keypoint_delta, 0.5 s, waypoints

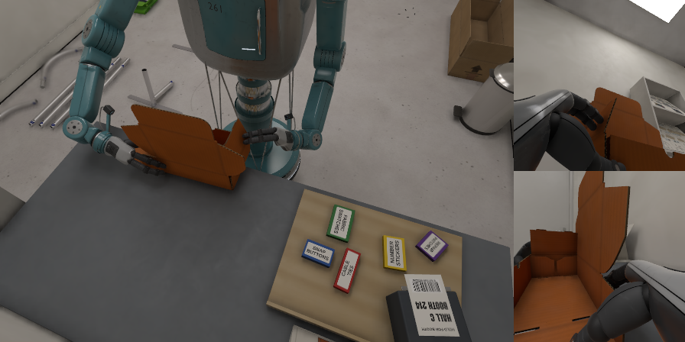R -315 709 488, 74 65 15, 47 -36 -81, 96, tips 22 -10 122, 21 98 126, 4 106 125. L -44 662 518, -99 3 -14, -5 86 51, 63, tips 17 -7 125, 21 -85 125, 4 -85 125. Base. Camera 1499, -2 85 53, 100 3 0

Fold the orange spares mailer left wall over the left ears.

R501505504506497487495504511t491502500i502492502 L478464504535567490489571511t498500500i500501500m500500500 B500500500
